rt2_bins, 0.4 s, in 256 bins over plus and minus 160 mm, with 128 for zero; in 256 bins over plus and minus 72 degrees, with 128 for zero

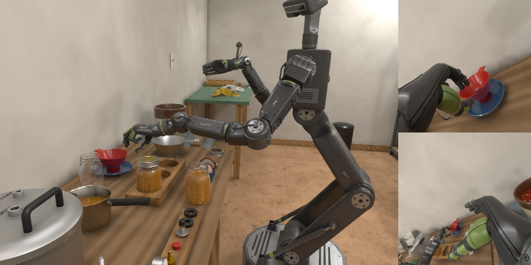R 474 -81 385, 0 99 -16, 100 0 -1, 96, tips 15 -12 123, 21 106 124, 4 106 125, -13 107 122, -28 104 102. L 630 474 107, 52 18 -83, -79 -28 -55, 30, tips 15 -24 125, 24 -70 125, 6 -69 125, -10 -40 66, -21 -39 60. Base. Camera -27 1471 500, 34 -90 -27, -93 -36 1

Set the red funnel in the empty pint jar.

0 128 128 128 128 128 128 0 128 128 128 128 128 128 128 128 128 128 128 128 128 128 128 136 131 117 128 128 128 175 128 128 128 128 128 128 128 128 128 128 128 128 128 128 128 128 128 128
